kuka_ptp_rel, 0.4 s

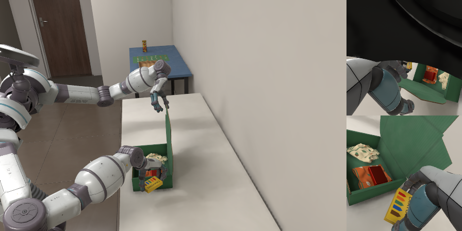R joints 85 65 -70 117 65 -53 18, 668 -236 126, 0 0 -100, 82 57 0, 85, tips 21 1 154, 33 107 155, 9 107 154. L joints 83 35 -30 79 108 -99 -97, 777 189 306, 28 -45 -85, 62 76 -20, 60, tips 22 -18 153, 33 -98 155, 9 -99 154. Torso joints 466. Base. Camera 636 -1302 1041, 12 88 -47, 99 -15 -3

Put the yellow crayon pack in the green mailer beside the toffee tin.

R: PTP_REL {A1 -0.10, A2 -12.05, A3 0.07, A4 5.28, A5 -17.76, A6 -17.00, A7 29.20}
R: GRIP(70.5)
L: PTP_REL {A1 -0.09, A2 0.04, A3 0.02, A4 0.09, A5 0.01, A6 0.03, A7 0.01}
L: GRIP(60.1)
